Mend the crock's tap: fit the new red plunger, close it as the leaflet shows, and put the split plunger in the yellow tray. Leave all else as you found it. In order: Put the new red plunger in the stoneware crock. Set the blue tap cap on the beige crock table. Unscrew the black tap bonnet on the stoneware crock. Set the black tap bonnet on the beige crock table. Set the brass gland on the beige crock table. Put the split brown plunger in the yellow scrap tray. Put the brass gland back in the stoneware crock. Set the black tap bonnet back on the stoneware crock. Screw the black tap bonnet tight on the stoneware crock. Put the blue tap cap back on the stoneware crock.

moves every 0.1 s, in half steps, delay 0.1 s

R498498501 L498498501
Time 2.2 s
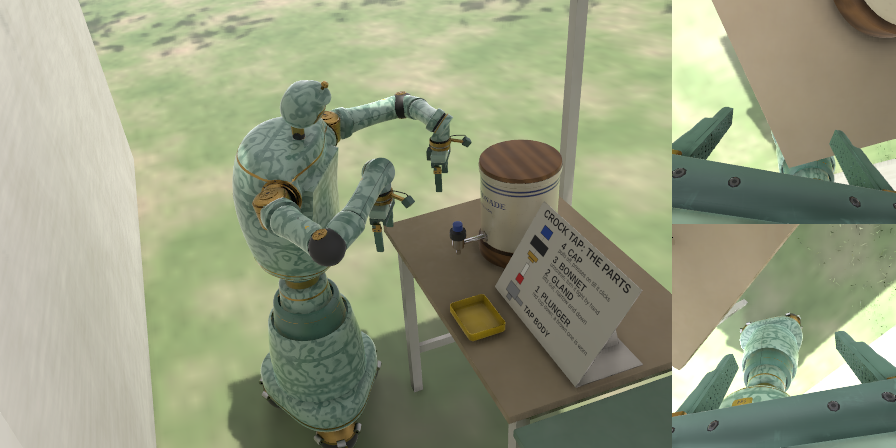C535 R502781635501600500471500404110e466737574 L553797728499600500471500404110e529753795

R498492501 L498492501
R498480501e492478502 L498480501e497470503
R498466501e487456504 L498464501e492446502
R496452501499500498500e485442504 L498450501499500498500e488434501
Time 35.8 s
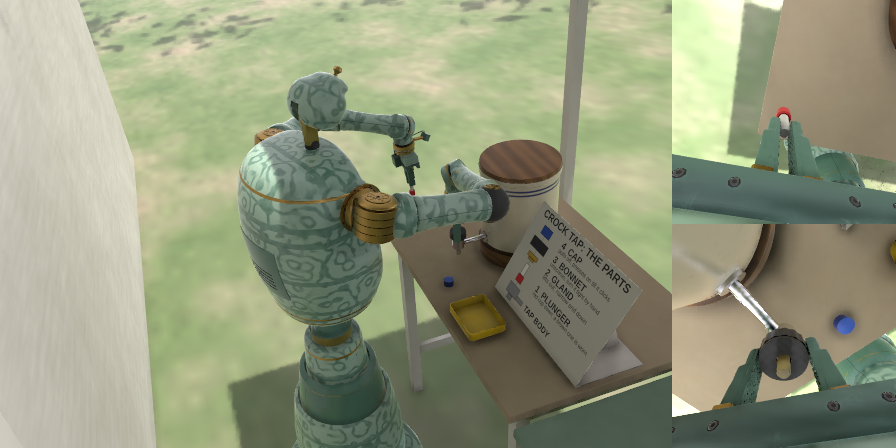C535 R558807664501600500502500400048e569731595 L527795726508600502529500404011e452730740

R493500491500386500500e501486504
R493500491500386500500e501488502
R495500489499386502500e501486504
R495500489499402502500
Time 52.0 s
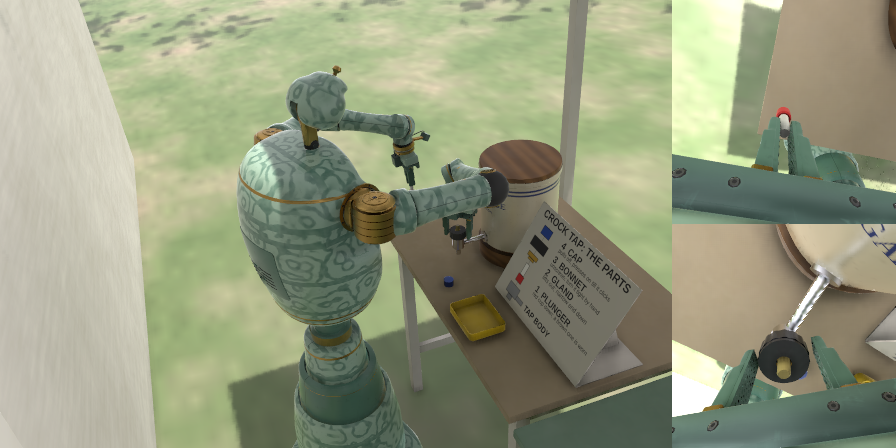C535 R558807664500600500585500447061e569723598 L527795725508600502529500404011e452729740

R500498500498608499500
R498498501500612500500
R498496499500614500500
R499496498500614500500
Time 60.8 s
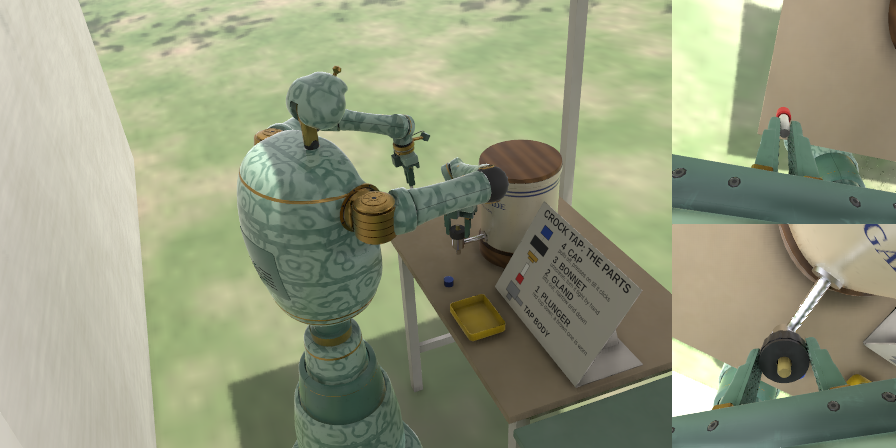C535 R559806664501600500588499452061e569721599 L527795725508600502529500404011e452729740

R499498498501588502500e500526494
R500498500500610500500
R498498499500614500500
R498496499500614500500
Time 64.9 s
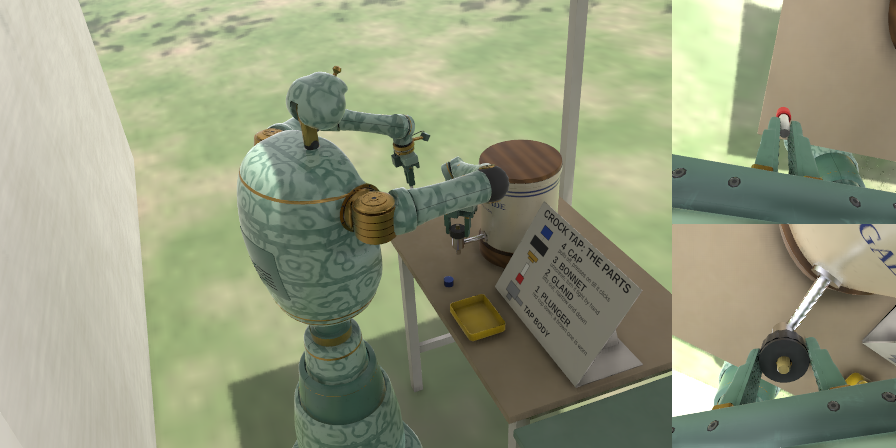C535 R559804664500600500588500453049e569720598 L527795725508600502529500404011e452729740

R498442499
R493436498500502500500
R475446490500520500500
R452464484498542501500
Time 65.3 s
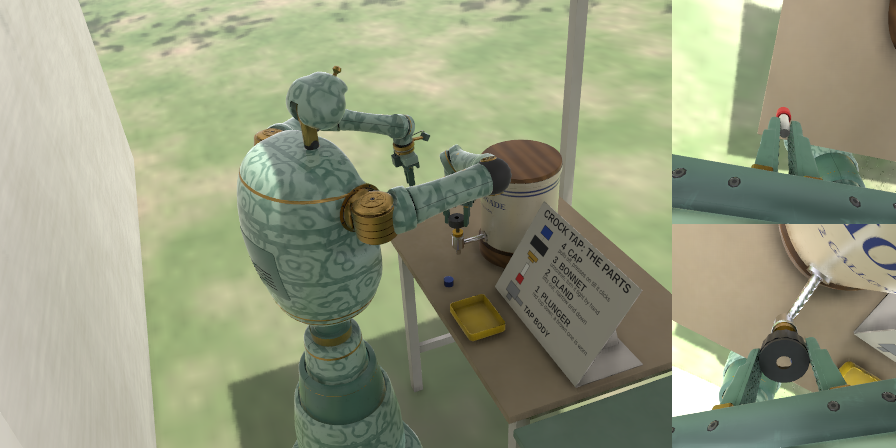C535 R556792663501600501586500449049e570713596 L527795725508600502529500404011e452729740

R434490479498560501500e501514498
R425512477498570501500e500532500
R430538480500568500500e497548505
R441558483500560500500
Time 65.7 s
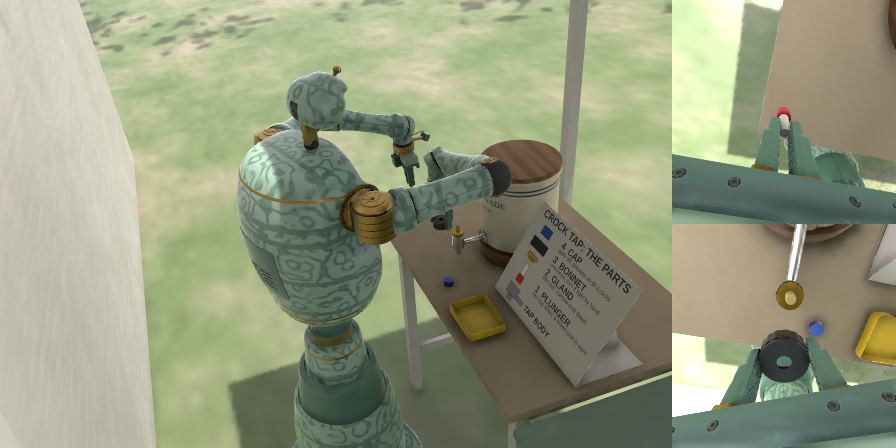C535 R544793660501600500559500419049e570715596 L527795725508600502529500404011e452729740

R461584488501544502500
R482600495501530502500
R493610498500520500500
R498606499502514499500
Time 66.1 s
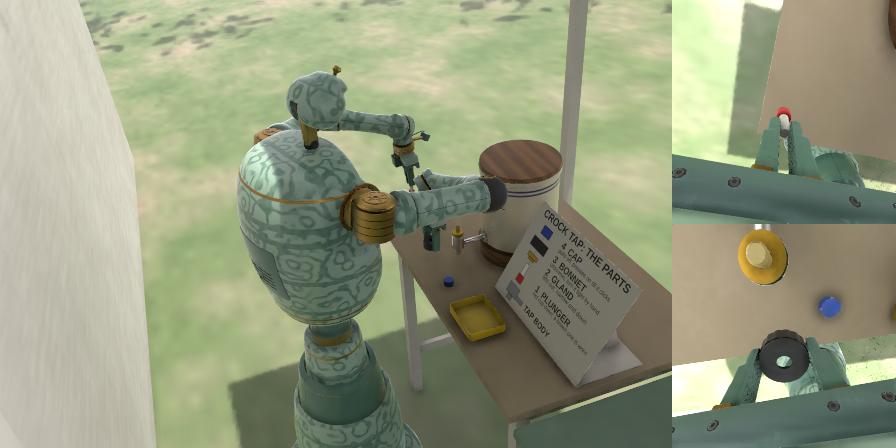C535 R537815658500600499532499405049e567731599 L527795725508600502529500404011e452729740

R499594498
R500576500
R500554500
R502536499
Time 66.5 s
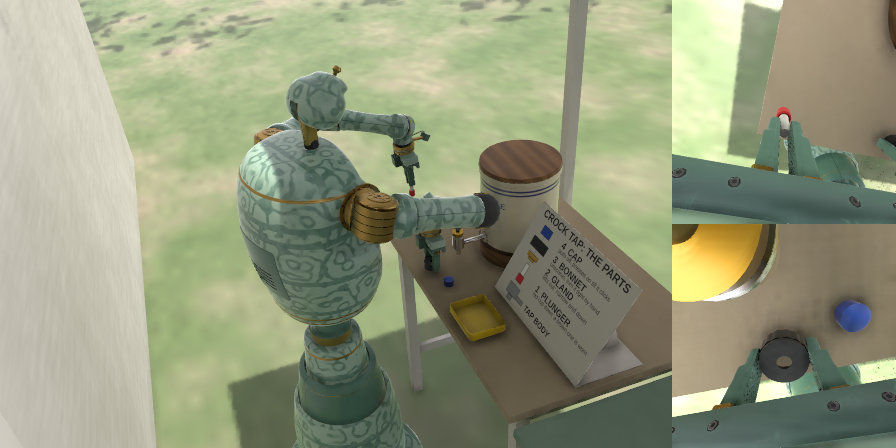C535 R537831658500600499529500404049e564740599 L527795725508600502529500404011e452729740

R500518500
hold
hold
hold
R500498500500500500517
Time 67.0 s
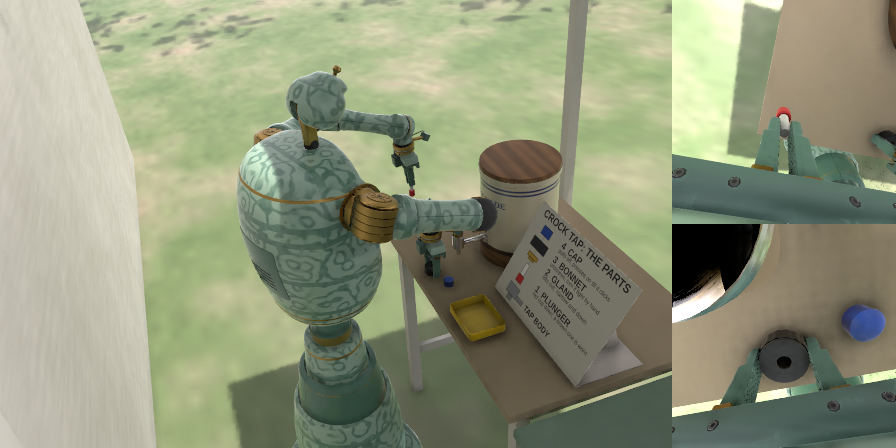C535 R537834658500600500529500404049e563744600 L527795725508600502529500404011e452729740

hold
hold
hold
R499482498
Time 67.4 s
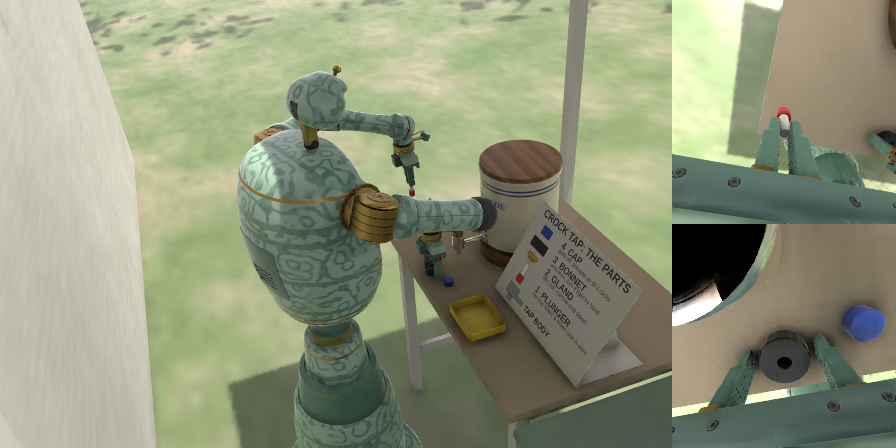C535 R537834658500600500529500404066e563744600 L527795725508600502529500404011e452729740

R499454498
R499426498e519464493
R499408498e520454490
R501398498
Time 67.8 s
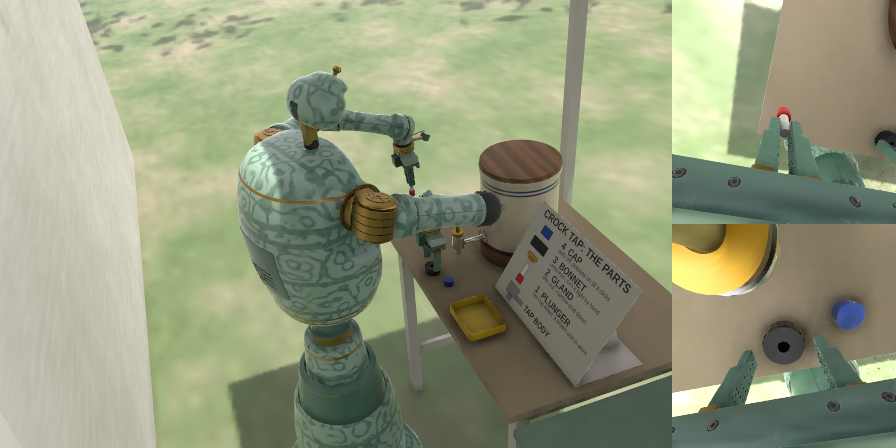C535 R537821658500600500529500404066e566736598 L527795725508600502529500404011e452729740

R502394499
R504394501
R514394505
R534404509498500499500
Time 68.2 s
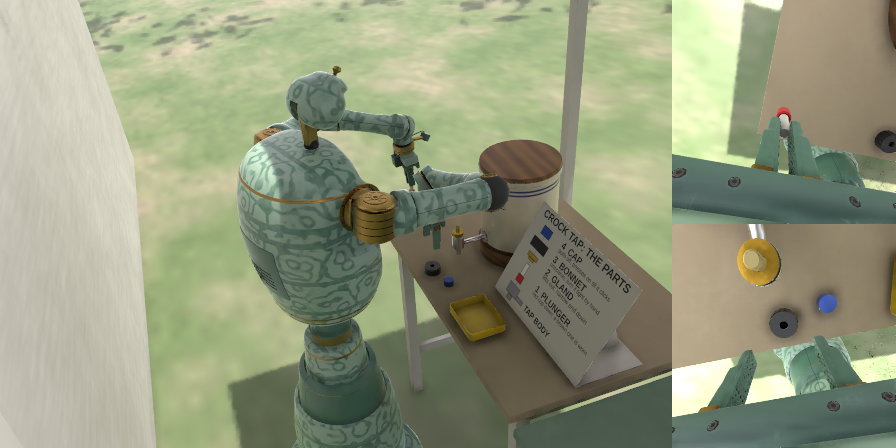C535 R539800658500600501529501404066e570722596 L527795725508600502529500404011e452729740

R557420518
R575448523
R584480527
R572512522
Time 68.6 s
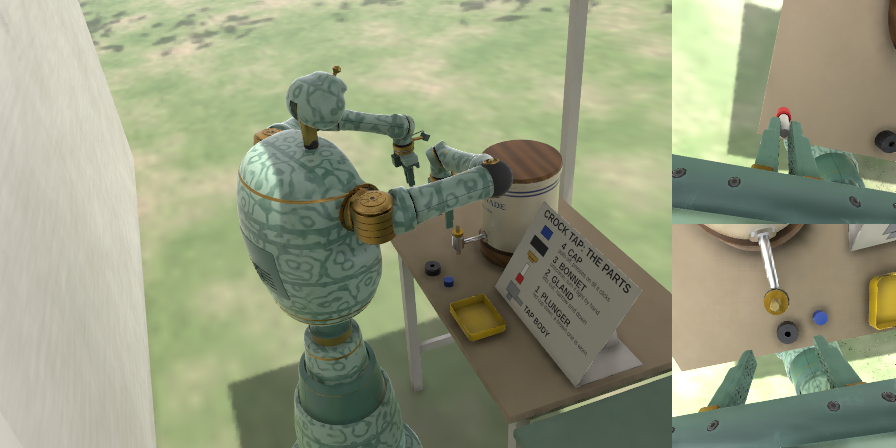C535 R553789662500600500529500404066e571714595 L527795725508600502529500404011e452729740

R543540513
R516554506
R504556501502500499500
R500550500
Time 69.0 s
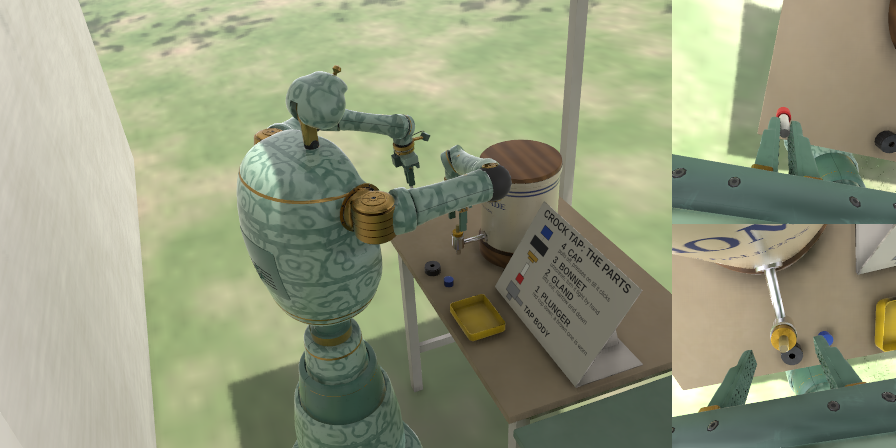C535 R559799664500600500529500404066e570720597 L527795725508600502529500404011e452729740

R499542498e496538501
R498528499
hold
hold
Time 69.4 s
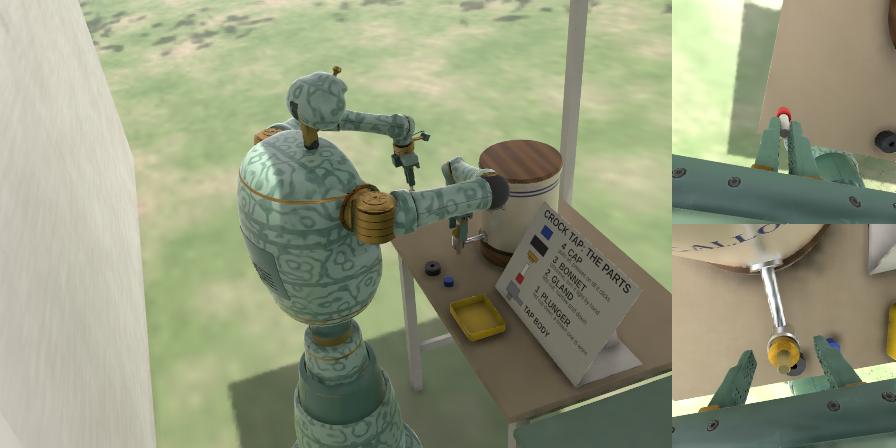C535 R559805664500600500529500404066e569725597 L527795725508600502529500404011e452729740

hold
R500498500500500500460
R500498500500500500460
R498498499500500500466
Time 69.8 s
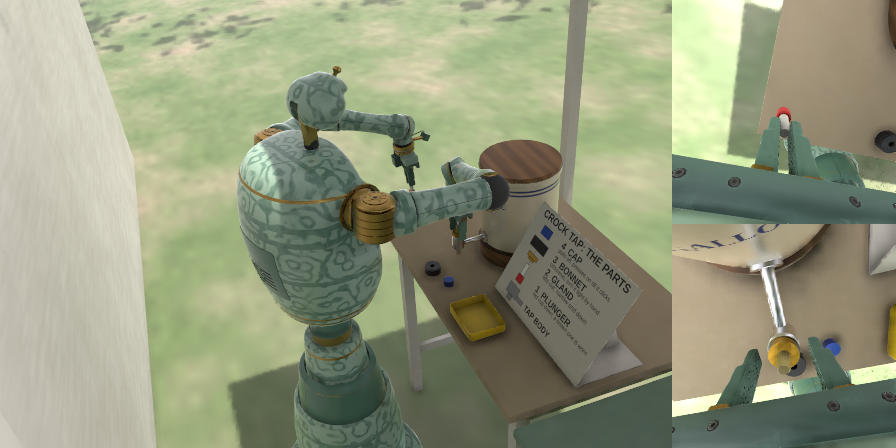C535 R559805664500600500529500404032e569725597 L527795725508600502529500404011e452729740

hold
R499486498
R502468499
R500450500
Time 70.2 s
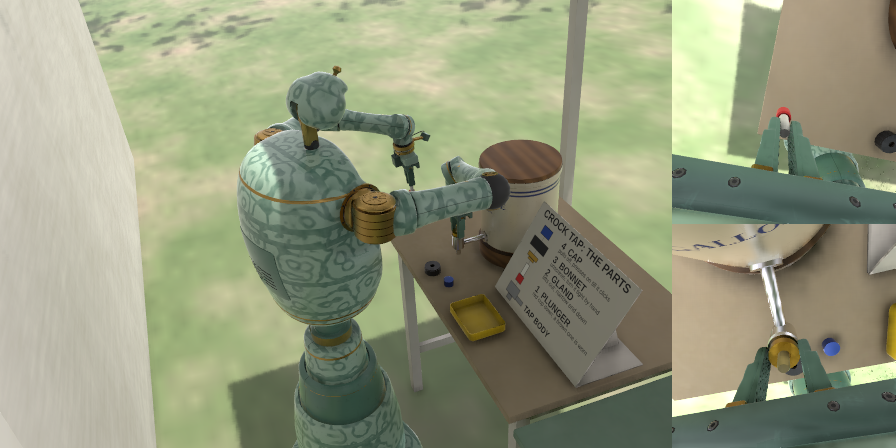C535 R559803664500600500529500404032e570723596 L527795725508600502529500404011e452729740

R499438498
R487438506
R468444519
R443464534
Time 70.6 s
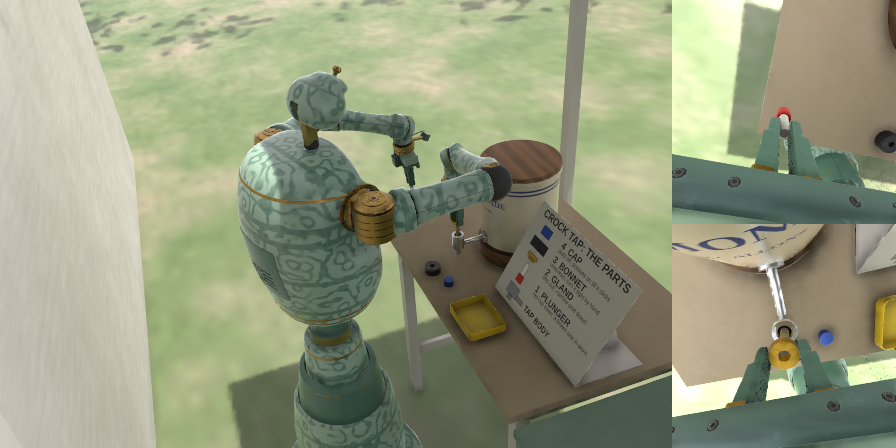C535 R556791665500600500529500404032e570716597 L527795725508600502529500404011e452729740

R423490550
R415522554
R422552548
R445580534
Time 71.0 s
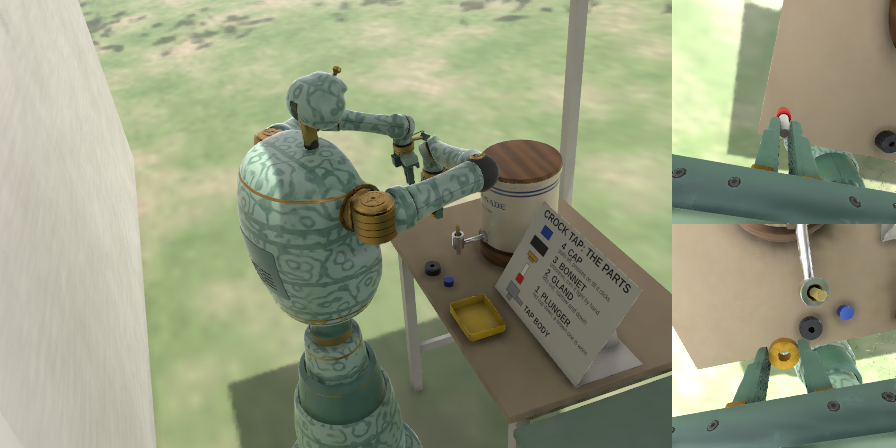C535 R540795676500600499529499404032e563720611 L527795726508600502529500404011e452729740

R471598516
R489608505e475582509
R496610499
R499600498
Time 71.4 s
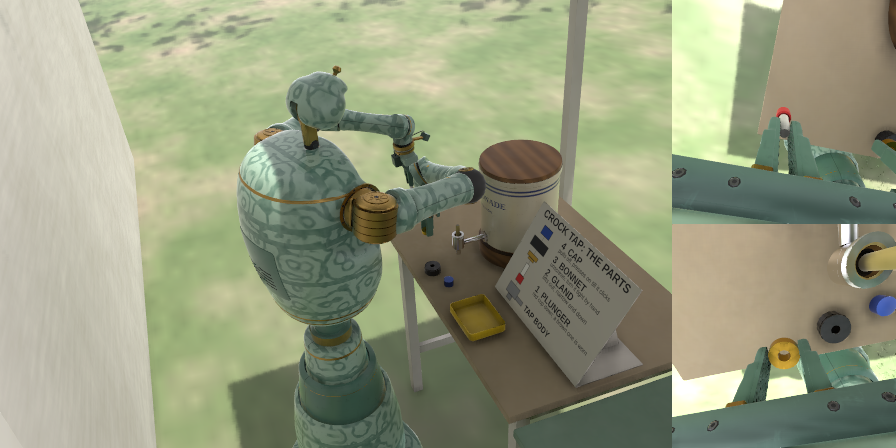C535 R536816678500600499529499404032e557734615 L527795725508600502529500404011e452729740

R500586500
R500566500
R501546498
R501526498
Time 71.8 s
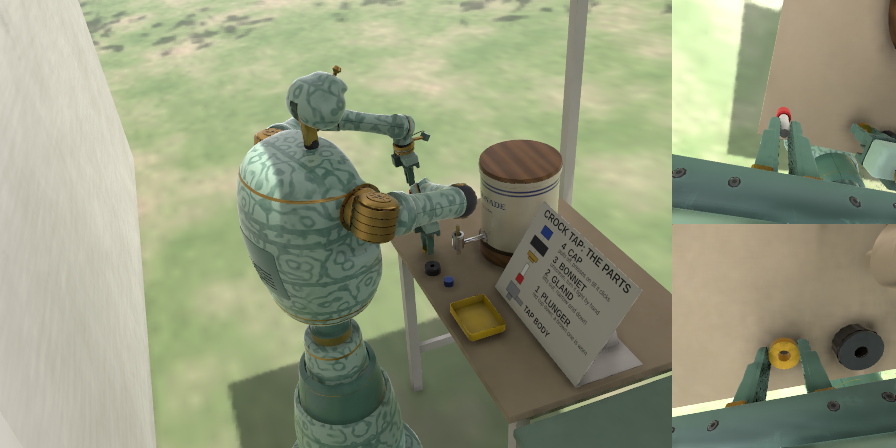C535 R536831678500600500529500404032e552743616 L527795725508600502529500404011e452729740

R499510498
hold
hold
R499500498500500500516
hold
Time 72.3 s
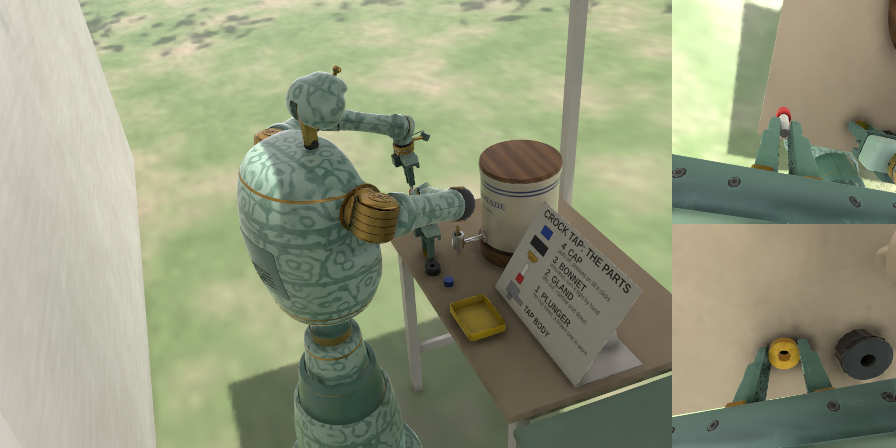C535 R536833678500600500529500404032e551744616 L527795725508600502529500404011e452729740

hold
R500496500
R500478500
R500446500
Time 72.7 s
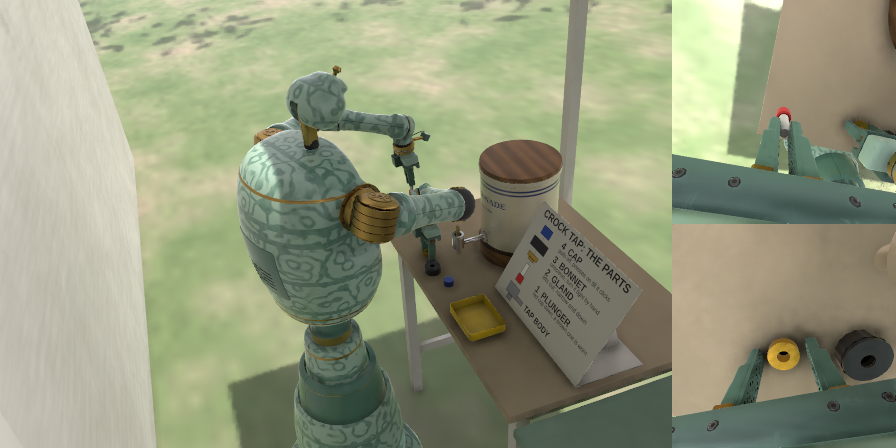C535 R536833678500600500529500404048e552744616 L527795725508600502529500404011e452729740

R500414500
R501394498
R501384496
R503382495e525434491
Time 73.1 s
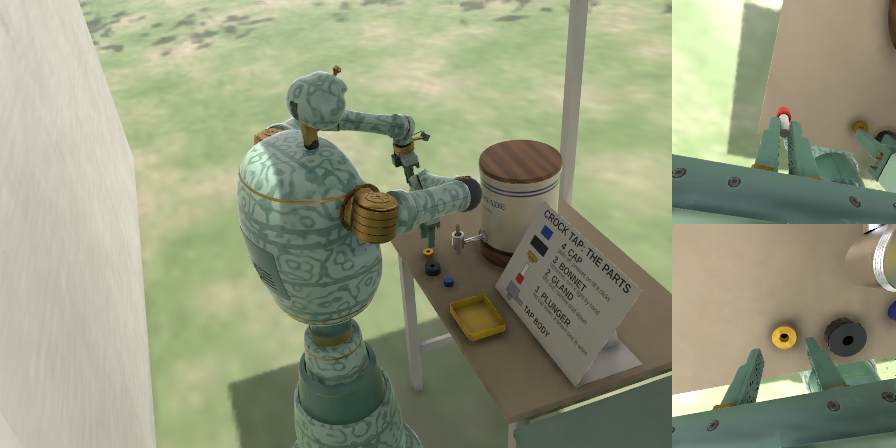C535 R536815678501600501529500404048e558731614 L527795725508600502529500404011e452729740

R515386488e526438480
R537394475e532440466
R562416460
R581446447
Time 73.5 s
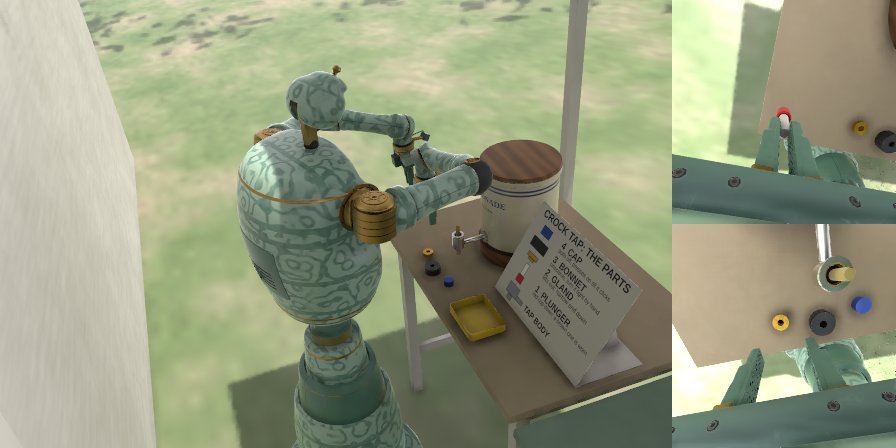C535 R541793675501600501529501404048e565718607 L527795725508600502529499404011e452730740

R583478446
R570510454
R547536468
R522552483
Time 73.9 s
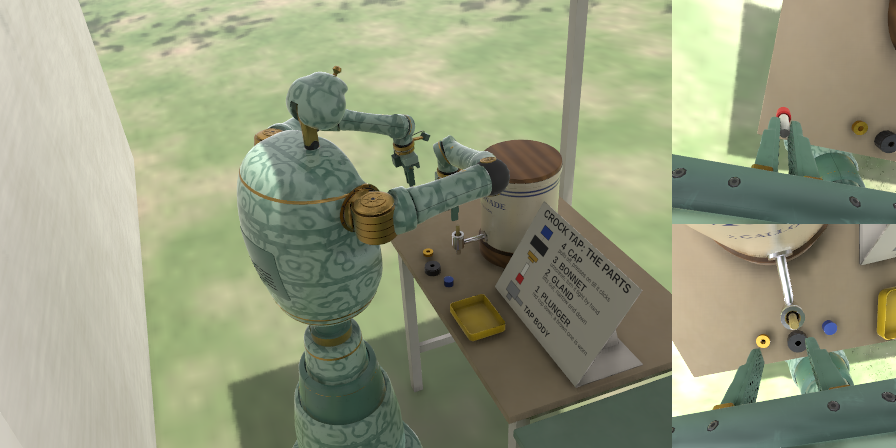C535 R557791665500600501529501404048e570717596 L527795725508600502529500404011e452729740

R507552494
R500546500
R500532500
hold
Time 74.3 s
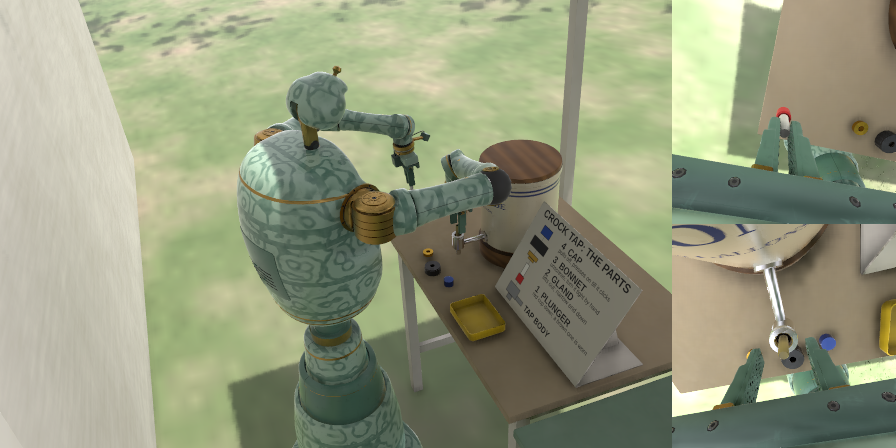C535 R559801664500600500529500404048e570723597 L527795725508600502529500404011e452729740

R499500498
hold
hold
R498498501500500500460
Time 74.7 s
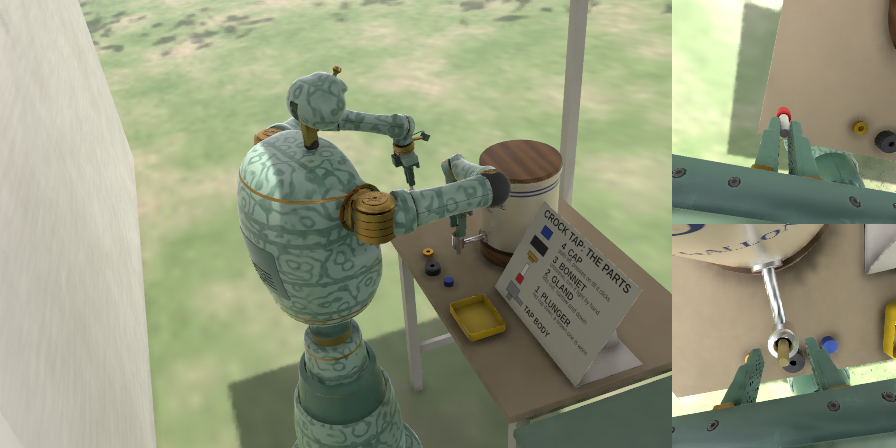C535 R559802664500600500529500404048e570723597 L527795725508600502529500404011e452729740

R498498501500500500460
R498498501500500500460
R499496498500500500485
hold
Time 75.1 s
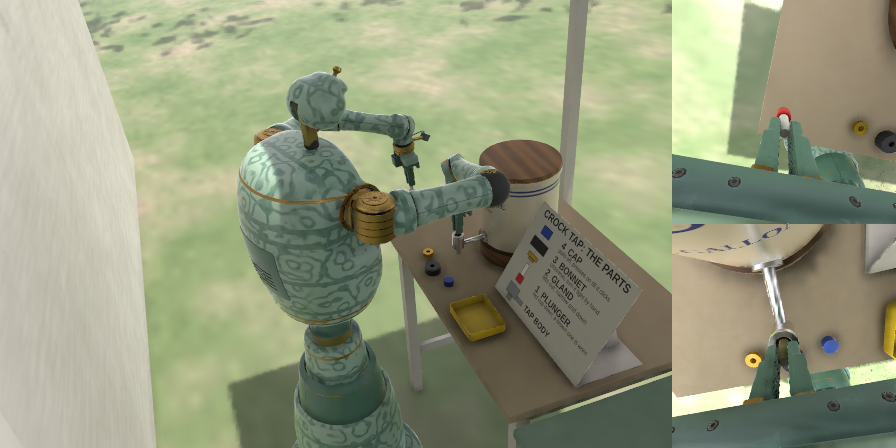C535 R558802664500600500529500404010e570723597 L527795725508600502529500404011e452729740

hold
R500486500
R500468500
R499448498 L501496498
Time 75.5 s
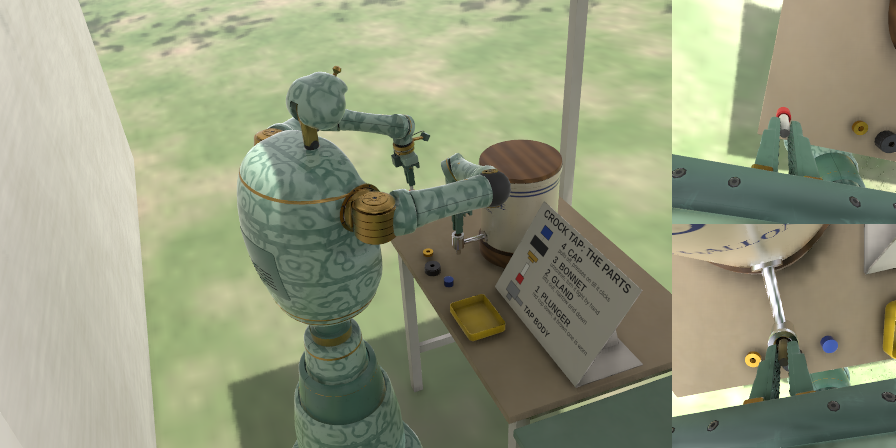C535 R559801664500600500529500404010e570721596 L527795725508600502529500404011e452729740

R499438496
R499442475
R501454442
R500472411
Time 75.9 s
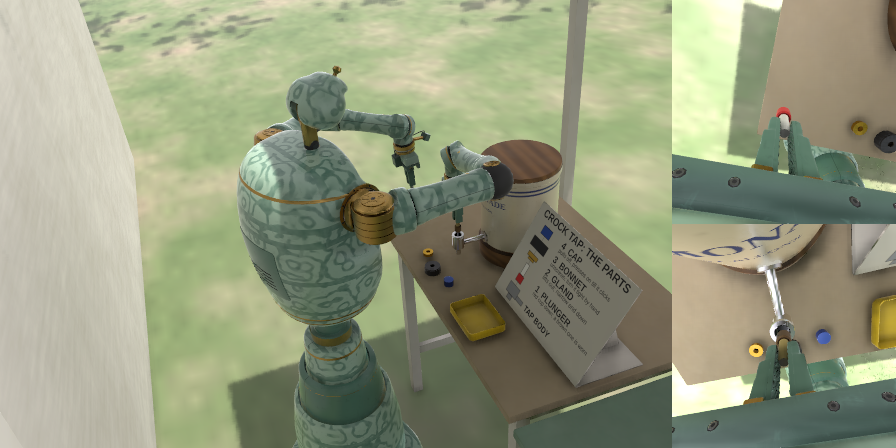C535 R559790661501600500529500404010e572714590 L528795725508600502529499404011e453729740

R499490390e521498403
R499502382 L505494486
R498504380 L517490464
R498504380 L531484440
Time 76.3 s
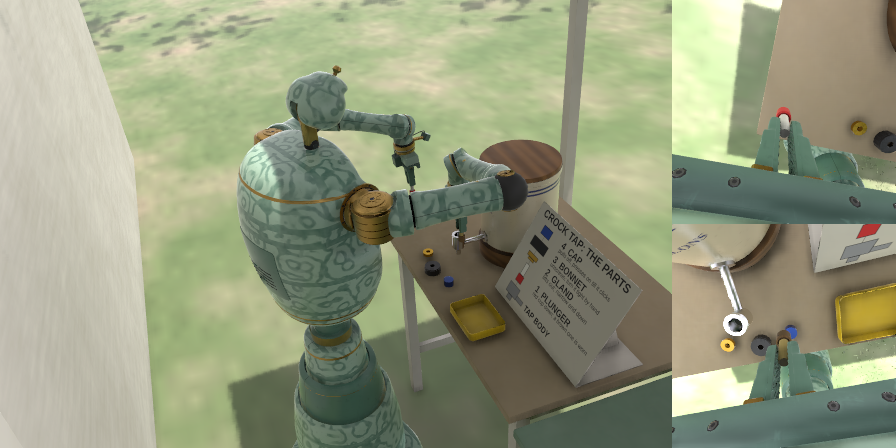C535 R558788639501600501529501404010e576713568 L528794724508600502529500404011e455729739

R498504380 L540478420
R498508380 L544476411
R499512382 L547476406
R499530392 L547476406
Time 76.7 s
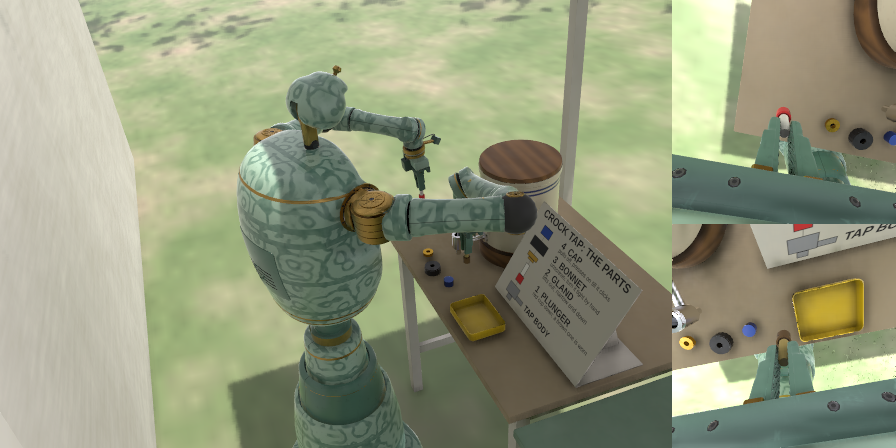C535 R558789615501600501529501404010e572713544 L537790707508600502529500404011e468727733

R498554411 L547474406
R498568438 L547474406
R499566467 L547476406
R499546488 L547480408
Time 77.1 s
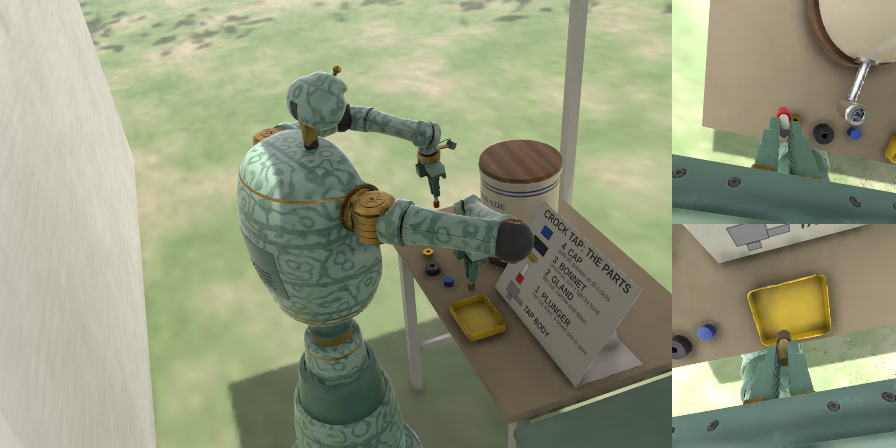C535 R558801598500600500529500404010e568718533 L547786688508600503529500404011e483724723

R499520496 L547488408
L541502416
L533522431
R498498501501500502500 L524534452
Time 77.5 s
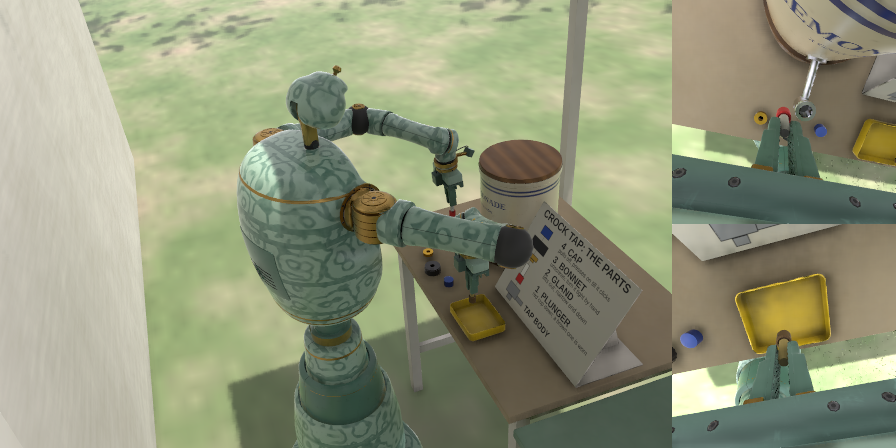C535 R558806597501600500529499404010e568719533 L556785670508600503529500404011e494724709

L515536471
L506526486
R500496500
hold
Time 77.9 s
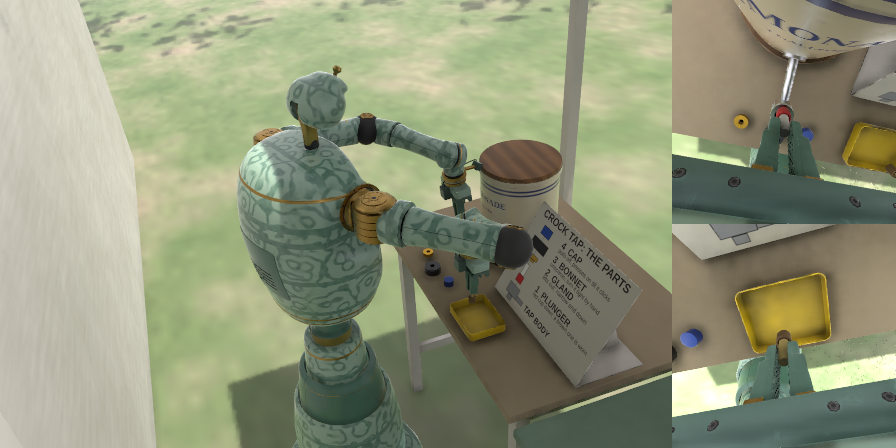C535 R558806597500600500529500404010e568720533 L559792664508600502529500404011e496727705

L498498501
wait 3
L498498501
hold
L498498501
hold
